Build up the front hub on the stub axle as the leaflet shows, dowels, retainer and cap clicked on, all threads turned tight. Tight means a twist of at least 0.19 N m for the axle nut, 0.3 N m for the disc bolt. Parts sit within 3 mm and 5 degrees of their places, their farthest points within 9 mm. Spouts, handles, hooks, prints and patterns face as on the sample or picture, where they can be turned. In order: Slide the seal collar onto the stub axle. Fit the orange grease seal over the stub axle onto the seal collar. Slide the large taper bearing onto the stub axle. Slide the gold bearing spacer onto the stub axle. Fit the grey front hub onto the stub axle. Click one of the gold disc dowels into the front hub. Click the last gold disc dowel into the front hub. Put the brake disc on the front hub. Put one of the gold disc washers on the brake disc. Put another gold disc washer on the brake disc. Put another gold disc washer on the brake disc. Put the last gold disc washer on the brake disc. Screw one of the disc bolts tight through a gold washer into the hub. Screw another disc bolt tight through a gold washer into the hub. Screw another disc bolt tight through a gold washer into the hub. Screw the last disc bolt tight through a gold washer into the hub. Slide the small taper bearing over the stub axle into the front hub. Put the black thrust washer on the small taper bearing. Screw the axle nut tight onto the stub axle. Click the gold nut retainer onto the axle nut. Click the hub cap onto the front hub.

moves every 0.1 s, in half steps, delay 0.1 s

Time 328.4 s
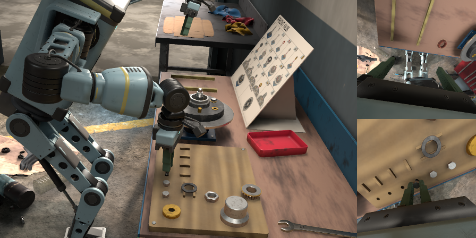C527 R505661488499600500477500403016e430593468 L515617671476593472507473404110e479581742

R506452536500470500500
R509468554500466500500
R511476566500466500500
R511476570500466500500
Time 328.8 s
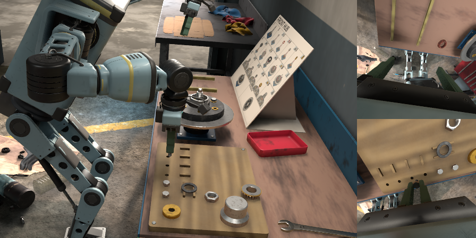C527 R506651497500600499500499400016e432593468 L515617671476593472507473404110e479581742

R511474572500466500500
R511474572500466500500
R511476572500466500500
R511476572502466499500e557500513
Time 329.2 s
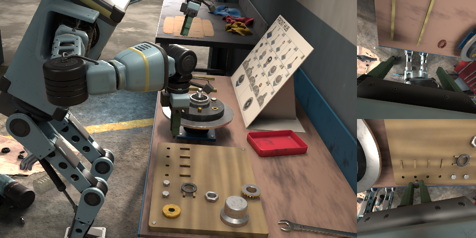C527 R508646512500600499526499403016e442595469 L515617671476593472507473404110e479581742

R511474572502466499500e555494513
R511474570500466500500
R510478568501464502500
R511480566501466502500
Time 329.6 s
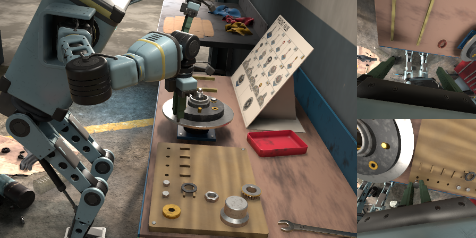C527 R511640528501600499550499413016e455595472 L515617671476593472507473404110e479581742

R511482566500468500500
R510484568500470500500
R511488577500470500500
R514492580502470499500e567494543
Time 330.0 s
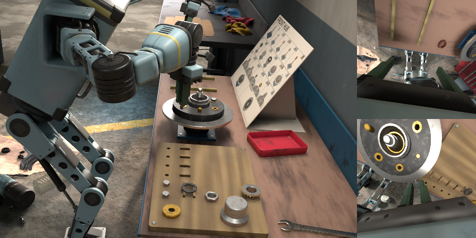C527 R513636543500600499569499428016e468595478 L515617671476593472507473404110e479581742

R511496564502476499500
R506498542500484500500
R503500520500492500500
hold
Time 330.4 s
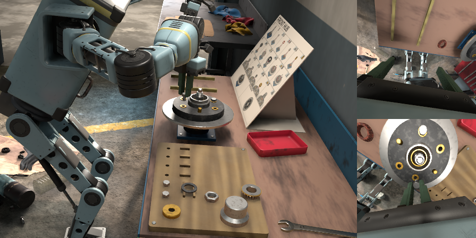C527 R515635555501600499580499440016e480594486 L515617671476593472507473404110e479581742

R500500500
hold
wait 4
R498512501
R496522501
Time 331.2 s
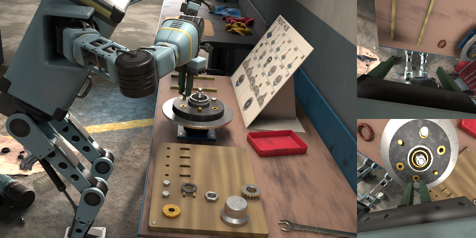C527 R515635555501600499580499440016e481594486 L515617671476593472507473404110e479581742

R498526501
R499526498
R499526498
R500522500
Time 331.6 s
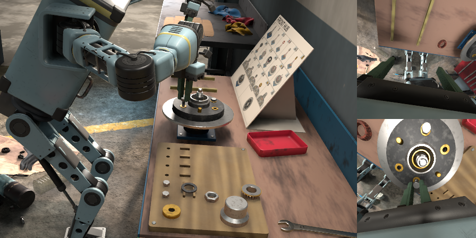C527 R514641555500600499580499440016e480597486 L515617671476593472507473404110e479581742

R500512500
R500504500
hold
hold
